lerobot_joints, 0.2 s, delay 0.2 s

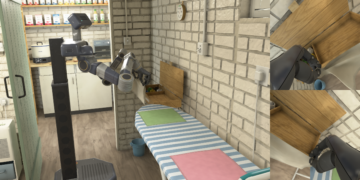R joints 38 71 -74 110 43 -94 60, 499 -120 181, 0 0 -100, 100 -1 0, 0, tips 17 33 123, 24 46 124, 7 47 122, -10 43 56, -22 42 51. L joints 18 45 -40 110 15 -109 30, 501 123 180, 0 0 -100, -100 0 0, 0, tips 16 -31 123, 24 -44 123, 6 -43 123, -10 -43 56, -22 -41 51. Torso joints 568. Base. Camera -11 -1924 651, 22 94 -26, 97 -24 -3
{"right_j1.pos": 37.7, "right_j2.pos": 71.3, "right_j3.pos": -73.7, "right_j4.pos": 109.9, "right_j5.pos": 42.8, "right_j6.pos": -94.0, "right_j7.pos": 60.0, "right_grip.pos": 0, "right_thumb_x.pos": 16.6, "right_thumb_y.pos": 33.3, "right_thumb_z.pos": 123.1, "right_index_x.pos": 24.0, "right_index_y.pos": 45.7, "right_index_z.pos": 124.1, "right_middle_x.pos": 7.3, "right_middle_y.pos": 47.0, "right_middle_z.pos": 122.2, "right_ring_x.pos": -10.0, "right_ring_y.pos": 43.3, "right_ring_z.pos": 55.8, "right_little_x.pos": -21.9, "right_little_y.pos": 42.1, "right_little_z.pos": 51.1, "left_j1.pos": 18.2, "left_j2.pos": 44.6, "left_j3.pos": -39.6, "left_j4.pos": 109.5, "left_j5.pos": 15.0, "left_j6.pos": -108.8, "left_j7.pos": 30.5, "left_grip.pos": 0, "left_thumb_x.pos": 15.9, "left_thumb_y.pos": -31.0, "left_thumb_z.pos": 123.0, "left_index_x.pos": 24.4, "left_index_y.pos": -43.8, "left_index_z.pos": 123.4, "left_middle_x.pos": 6.2, "left_middle_y.pos": -42.7, "left_middle_z.pos": 123.0, "left_ring_x.pos": -10.0, "left_ring_y.pos": -43.0, "left_ring_z.pos": 55.9, "left_little_x.pos": -21.7, "left_little_y.pos": -41.4, "left_little_z.pos": 50.8, "t1.pos": 568.0, "forward.pos": 0.0, "left.pos": 0.0, "turn_left.pos": 0.0}

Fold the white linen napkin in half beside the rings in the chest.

{"right_j1.pos": 39.6, "right_j2.pos": 66.9, "right_j3.pos": -79.6, "right_j4.pos": 109.3, "right_j5.pos": 37.5, "right_j6.pos": -89.0, "right_j7.pos": 60.5, "right_grip.pos": 0, "right_thumb_x.pos": 18.1, "right_thumb_y.pos": 57.1, "right_thumb_z.pos": 113.7, "right_index_x.pos": 18.8, "right_index_y.pos": 34.4, "right_index_z.pos": 118.2, "right_middle_x.pos": 5.5, "right_middle_y.pos": 40.1, "right_middle_z.pos": 118.1, "right_ring_x.pos": -10.0, "right_ring_y.pos": 43.0, "right_ring_z.pos": 55.7, "right_little_x.pos": -21.2, "right_little_y.pos": 41.3, "right_little_z.pos": 51.8, "left_j1.pos": 20.5, "left_j2.pos": 37.8, "left_j3.pos": -42.7, "left_j4.pos": 108.9, "left_j5.pos": 10.9, "left_j6.pos": -102.1, "left_j7.pos": 29.1, "left_grip.pos": 0, "left_thumb_x.pos": 17.9, "left_thumb_y.pos": -54.6, "left_thumb_z.pos": 114.0, "left_index_x.pos": 18.5, "left_index_y.pos": -34.4, "left_index_z.pos": 118.6, "left_middle_x.pos": 4.1, "left_middle_y.pos": -35.0, "left_middle_z.pos": 117.3, "left_ring_x.pos": -10.1, "left_ring_y.pos": -43.2, "left_ring_z.pos": 55.8, "left_little_x.pos": -21.3, "left_little_y.pos": -41.4, "left_little_z.pos": 50.7, "t1.pos": 568.1, "forward.pos": 0.1, "left.pos": -0.2, "turn_left.pos": 0.0}
